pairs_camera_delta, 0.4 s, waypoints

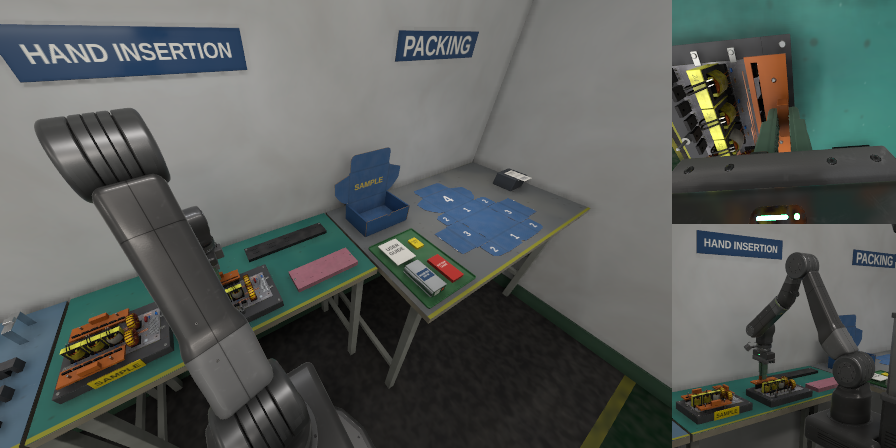R -396 171 787, 0 78 62, -51 -53 67, 11. Base. Camera 701, 0 -78 -62

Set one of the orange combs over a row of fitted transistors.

position x=+0 y=+8 z=+6 grip=-10 | base forward=+0 left=+0 turn_left=+0.0
